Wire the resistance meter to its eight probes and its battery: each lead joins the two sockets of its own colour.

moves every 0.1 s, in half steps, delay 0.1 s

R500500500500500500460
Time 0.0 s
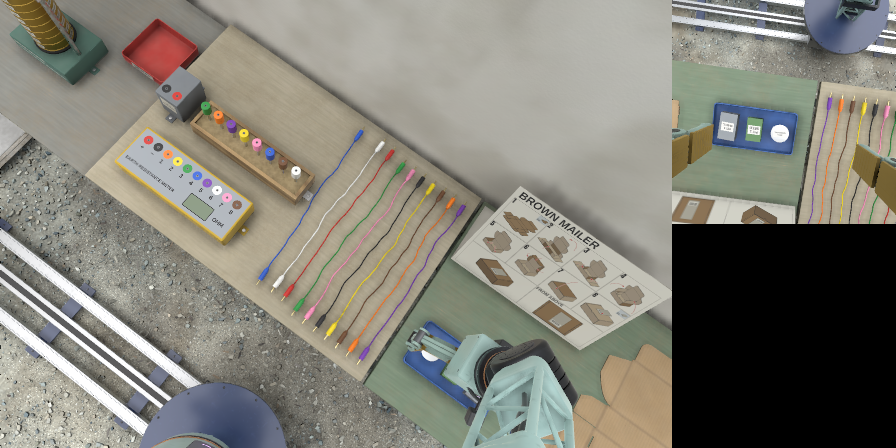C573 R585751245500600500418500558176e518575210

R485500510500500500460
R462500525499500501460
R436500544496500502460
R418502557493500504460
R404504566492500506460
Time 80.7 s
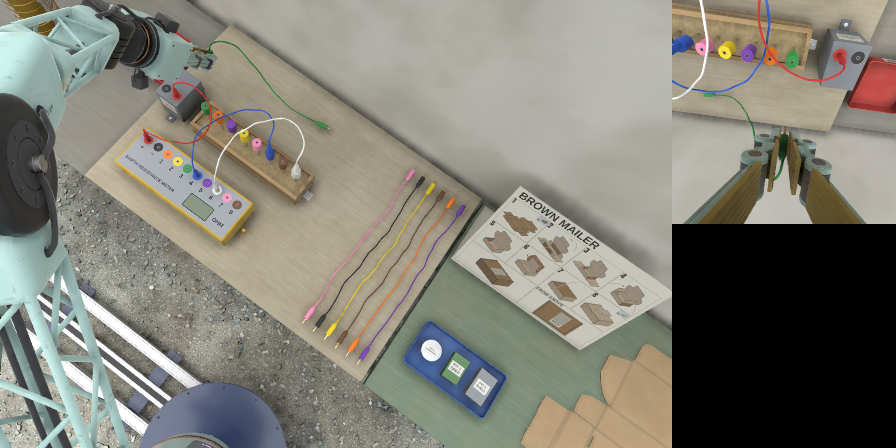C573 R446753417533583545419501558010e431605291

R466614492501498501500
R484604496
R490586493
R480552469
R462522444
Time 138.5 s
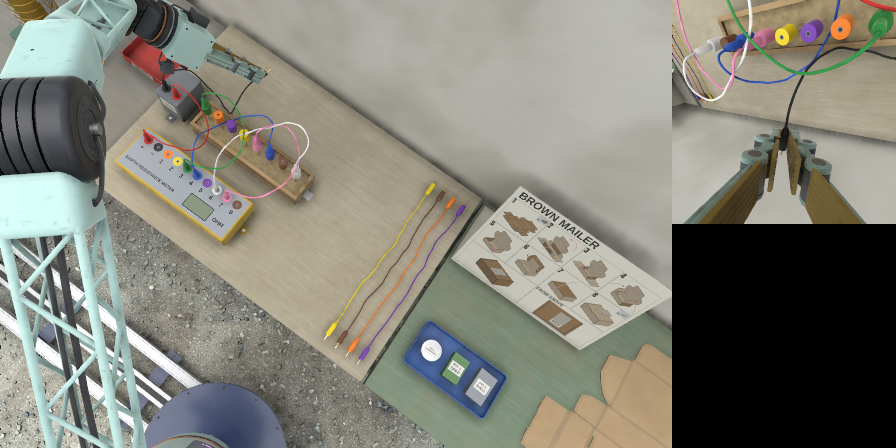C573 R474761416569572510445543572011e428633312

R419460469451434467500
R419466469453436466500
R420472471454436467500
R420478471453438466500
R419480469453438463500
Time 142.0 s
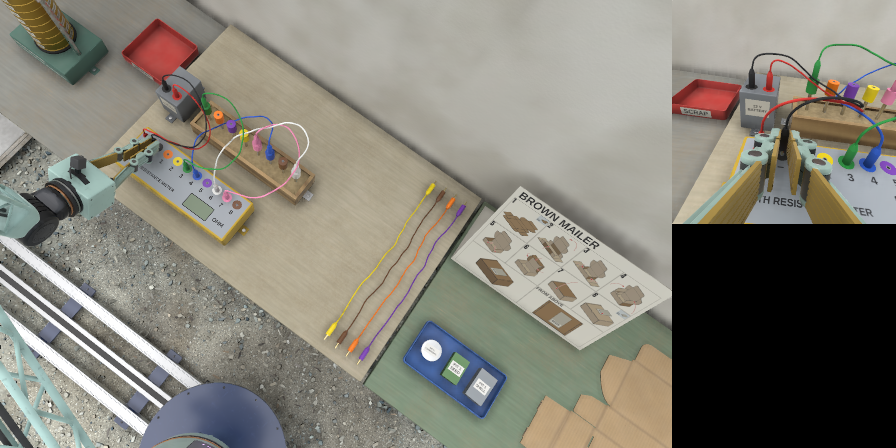C573 R409798380551546572581500442011e376642300

R500524500
R500522500
R500522500
R500514500
R500504500
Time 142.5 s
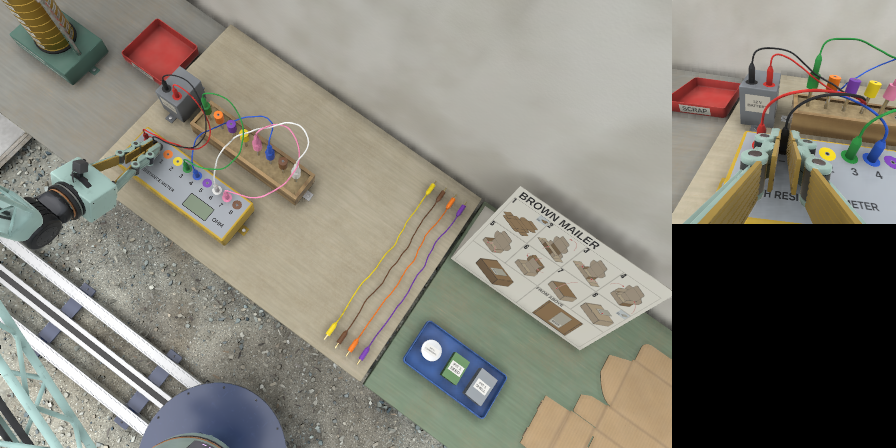C573 R409800380552545573581500442011e375646301

R500498500
R500496500
hold
hold
R500498500500500500510
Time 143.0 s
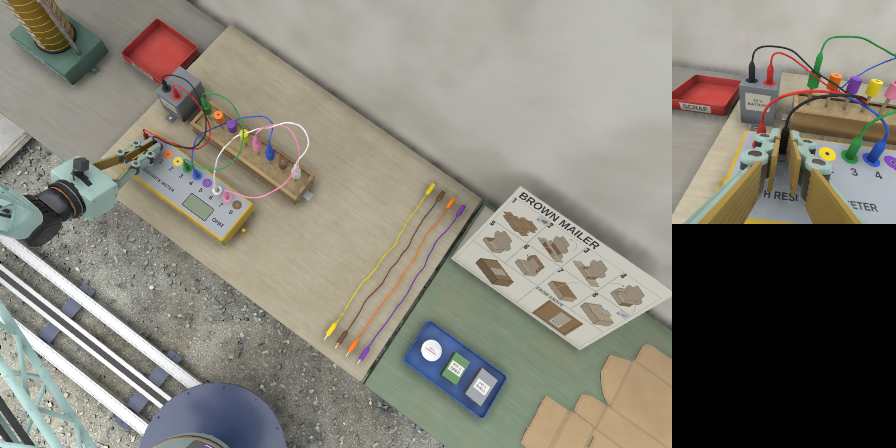C573 R409800380551547572582500442011e376644301

R500500500500500500507
hold
R497502497
R494494489
R485486478
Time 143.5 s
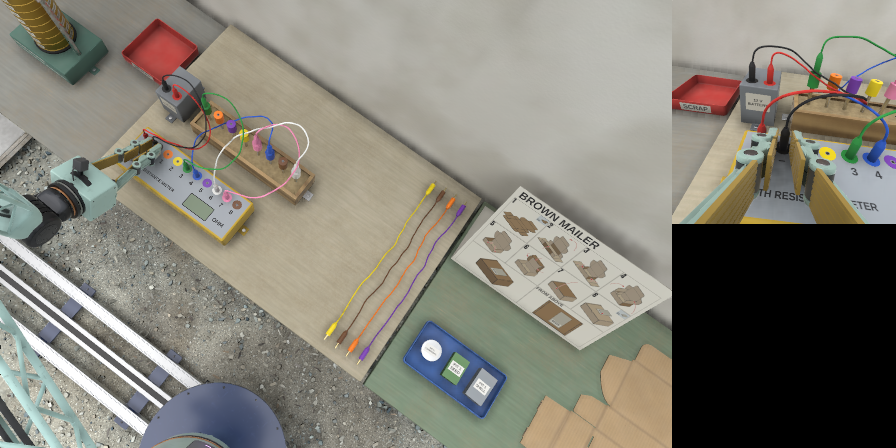C573 R408800380551547572582500442018e376644301

R475476465
R468468453500502500506
R470460436500508500500
R481452424500518500500
R511450416500532500500
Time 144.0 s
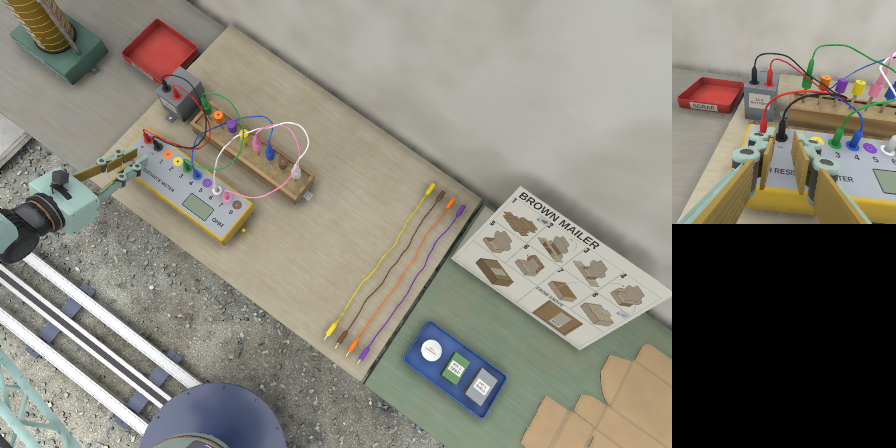C573 R402792368552547571580501440024e370637293

R545452416501546501500
R571464421501556501500
R585476426501562501500
R593490432500568500500
R598496433499572501500
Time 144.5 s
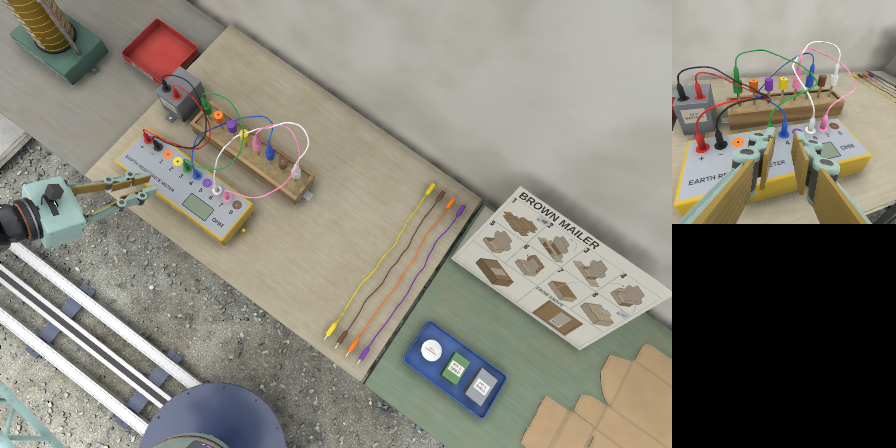C573 R416783347575548545550504413024e368628285

R599500437500576503500
R603500438501580501500
R605502440501584501500
R606504441500584503500
R604504444500580503500
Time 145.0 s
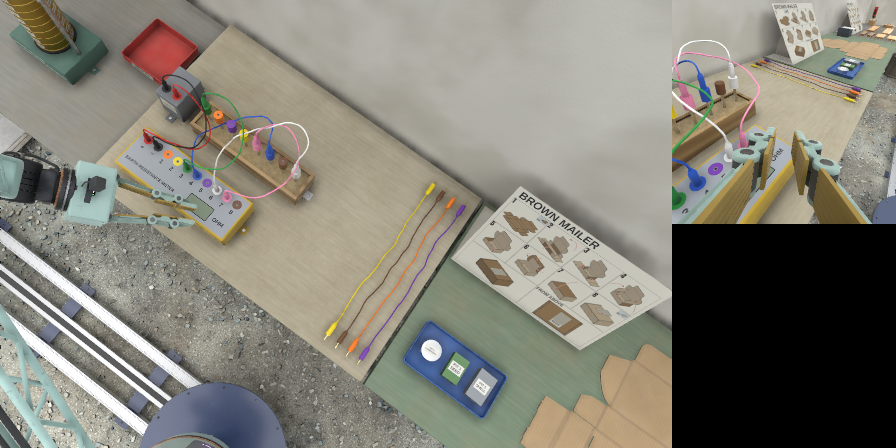C573 R441782331586550491485506401024e385630297

R599502448500576503500
R592502450500570503500
R590502453500566503500
R587504453501564501500
R584502453501562501500
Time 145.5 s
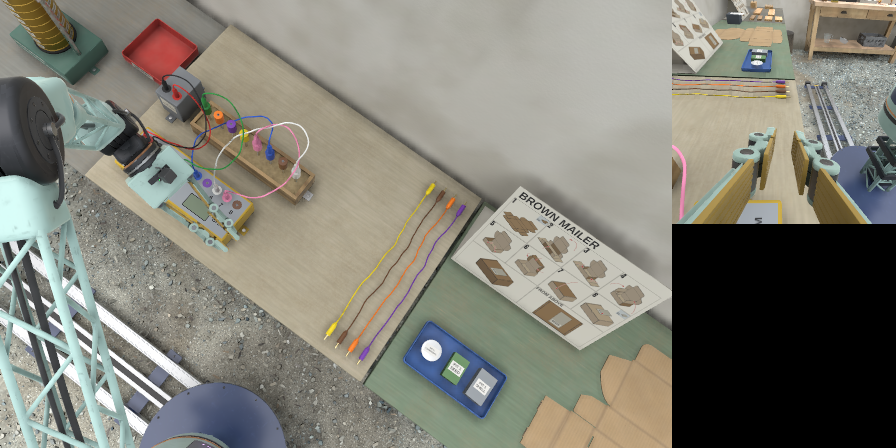C573 R465783318562553443430506429024e419633310

R583500454500558503500
R583500454500556503500
R584502453501556501500
R582502452501554501500
R581500450502552504500
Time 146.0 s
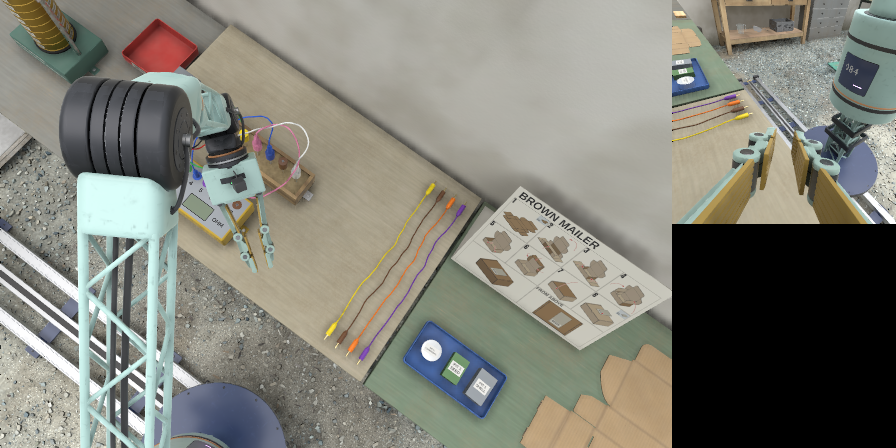C573 R486783305525555421404505474024e456634314

R581502450503550503500
R582502449501548501500
R581506447501546501500
R581512445500544503500
R582518443500544503500
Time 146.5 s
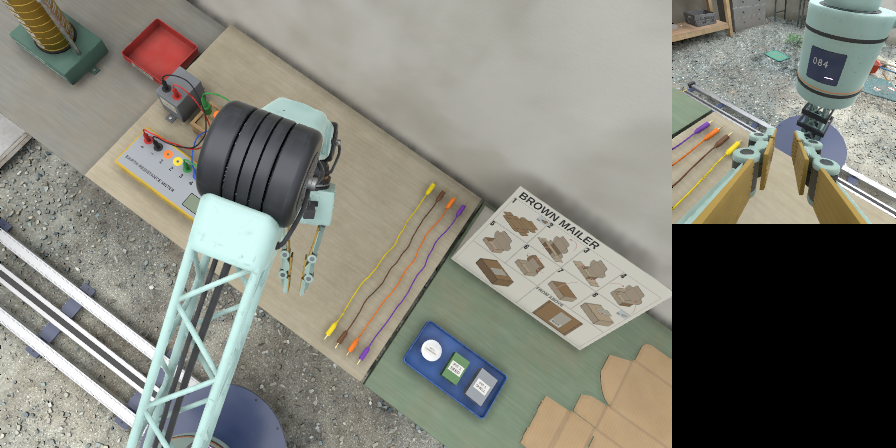C573 R507784292487557419402502518024e493634306

R582530443501542501500
R581540439501542501500
R572556442501536501500
R560572449501530501500
R540576461501518499500
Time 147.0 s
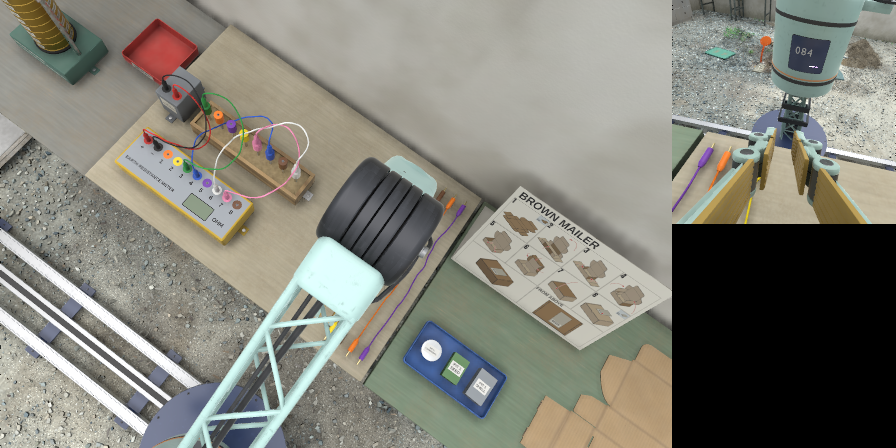C573 R527795277456557430415499553024e529641292

R525570474
R510548487
R503522497
R500504500
hold
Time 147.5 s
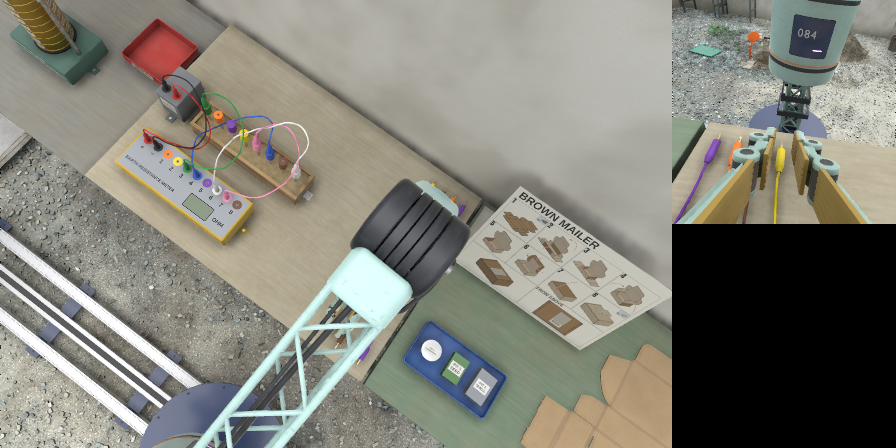C573 R532807272452557433418500557024e541652290

R500500500501500499500
R500508500
R501522501501502499500
R500534503
R501536501
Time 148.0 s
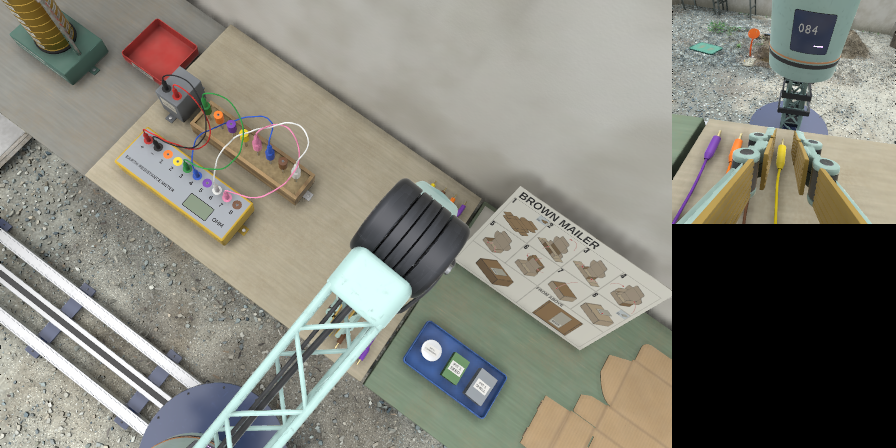C573 R532810272453558433418500558024e541653290

R500530500
R500522500
R500512500
hold
hold
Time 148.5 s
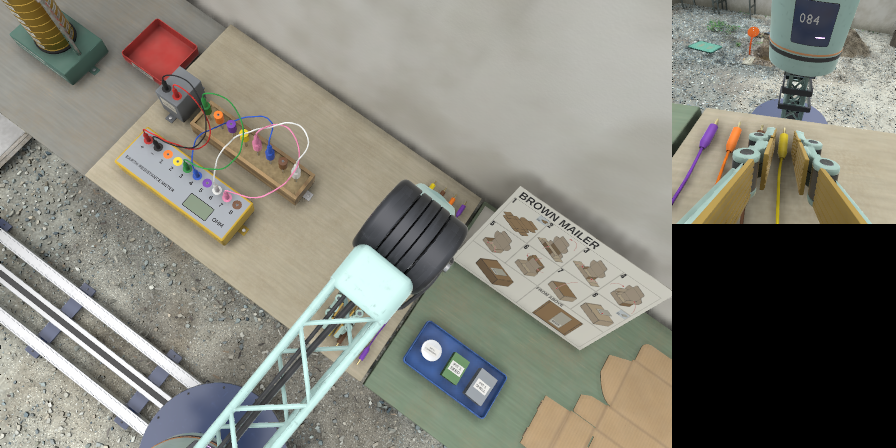C573 R532816272453557433418500558024e542659292

R500500500501500499476
hold
R500500500500500500500
hold
hold
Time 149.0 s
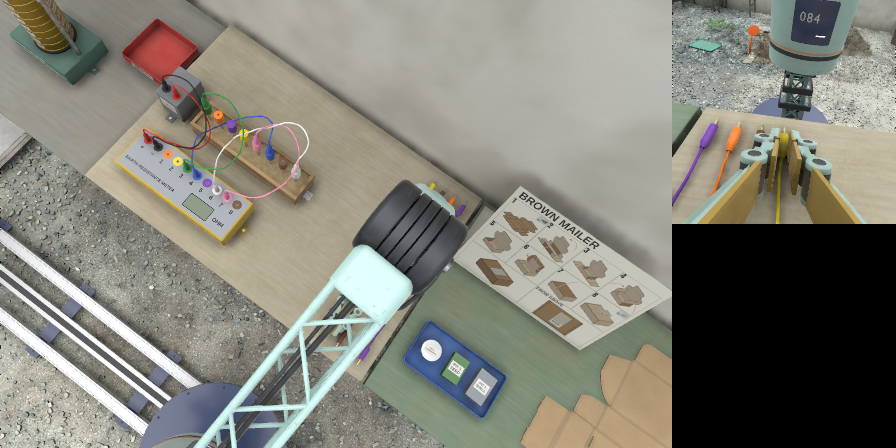C573 R532816272453558433418500558011e542658292

hold
hold
hold
R502470504
R503440508
R505410521506500497500
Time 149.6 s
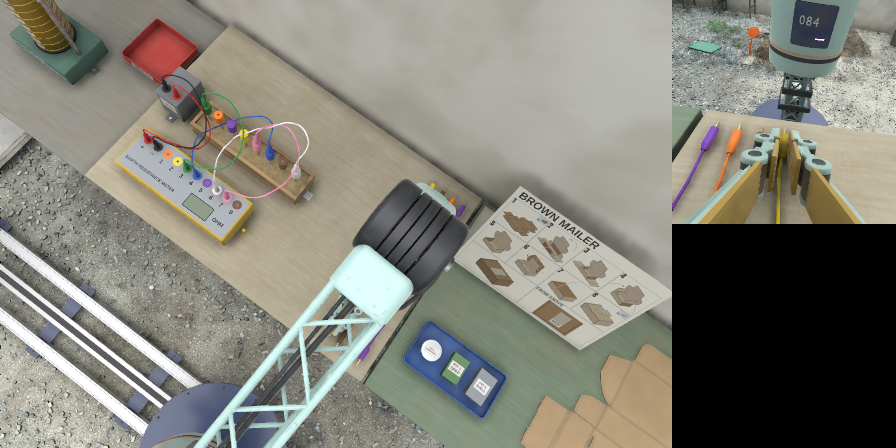C573 R532812273453558433418500558010e542657291

R506398534510500493500
R508390555514500491500
R506394572515500490500
R505402585517500488500
R505406590520500485500
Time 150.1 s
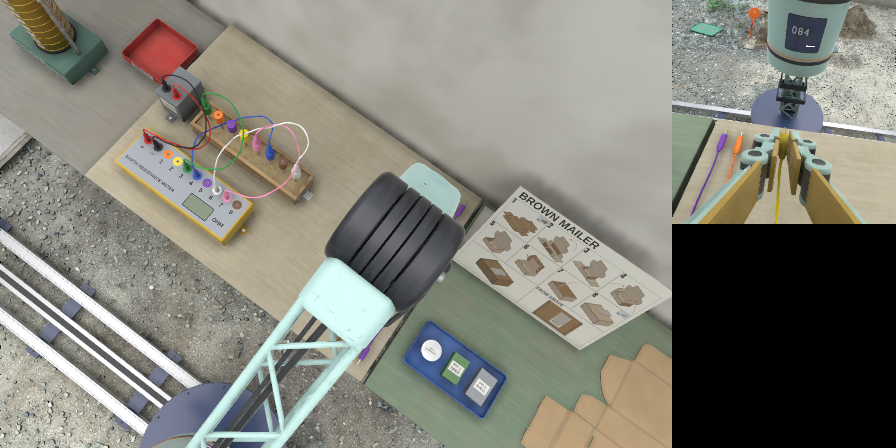C573 R534786285459569441418500557010e531631284

R505408593522500485500
R503410592525502485500
R502418596527502484500
R502424599529502481500
R501434603532500481500
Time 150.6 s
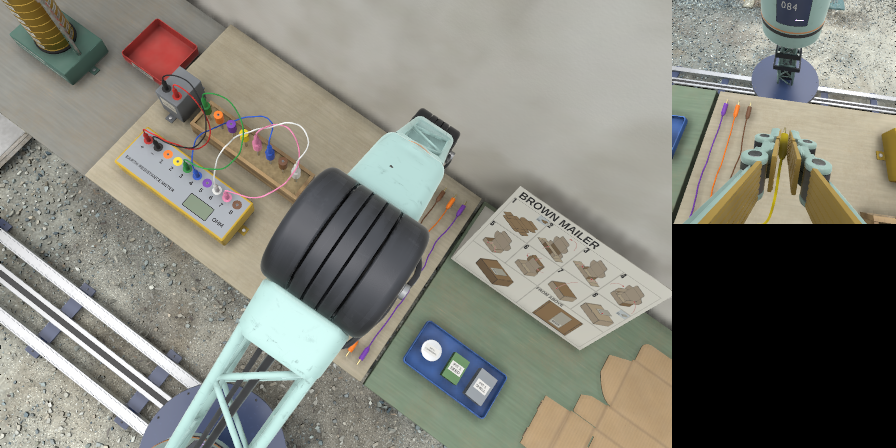C573 R535763310471585457418501558010e515610276

R499440608532500481500
R499448610534500480500
R497458613534500480500
R495466612535500478500
R494474616535502478500
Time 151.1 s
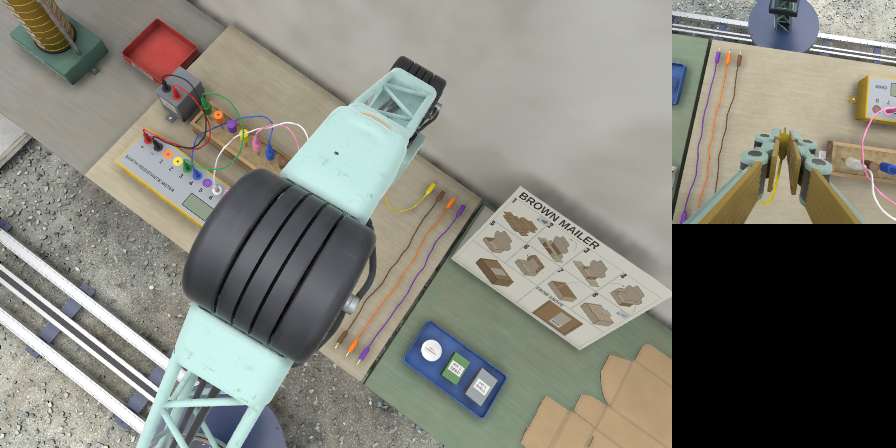C573 R535749338487597481418501557010e501598270

R488482613535500478500
R483484616536500477500
R470486612536500477500
R457490611535500478500
R440494603534500480500
